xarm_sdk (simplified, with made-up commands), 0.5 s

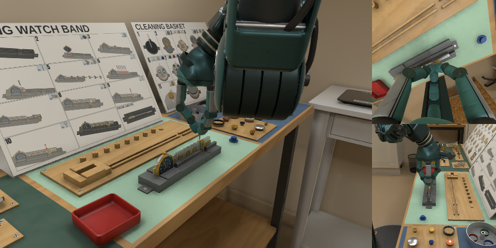R 213 -361 76, 0 0 -100, -98 -20 0, 0, tips 0 -6 152, 8 4 153, -7 4 153. Base. Camera 88 206 295, 25 -90 -35, -96 -28 3
arm.set_servo_cartesian([213.1, -361.2, 76.1, -179.9, -0.1, -78.7])
arm.set_gripper_position(0)
arm.move_thumb(0.0, -6.1, 152.2)
arm.move_index(7.8, 4.5, 152.5)
arm.move_middle(-7.3, 4.2, 152.6)
base.move(0.0, 0.0, 0.0)

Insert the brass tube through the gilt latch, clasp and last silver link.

arm.set_servo_cartesian([216.0, -364.9, 72.6, -179.9, -0.1, -78.7])
arm.move_thumb(0.0, -4.4, 151.6)
arm.move_index(5.1, 2.7, 151.0)
arm.move_middle(-4.7, 2.4, 151.1)
